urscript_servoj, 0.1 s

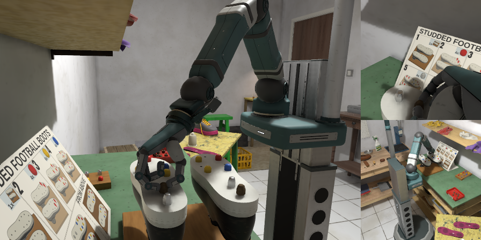R joints -38 37 100 -3 42, 557 434 184, -5 47 -88, 99 10 0, 2, tips 18 34 107, 18 59 109, 7 44 67. Torso joints 713. Base. Camera 637 882 409, -24 -95 -19, -97 24 1
servoj([-0.6663, 0.6467, 1.7476, -0.0462, 0.7336])
rq_move(249)
set_thumb([0.018, 0.034, 0.107])
set_index([0.018, 0.059, 0.109])
set_middle([0.007, 0.044, 0.067])
set_torso([0.713])
set_base([0.000, 0.000, 0.0000])

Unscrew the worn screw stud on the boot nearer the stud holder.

servoj([-0.6731, 0.6587, 1.6565, 0.1185, 0.4925])
rq_move(255)
set_thumb([0.020, 0.051, 0.096])
set_index([0.022, 0.041, 0.097])
set_middle([0.007, 0.044, 0.064])
set_base([0.000, 0.000, -0.0003])
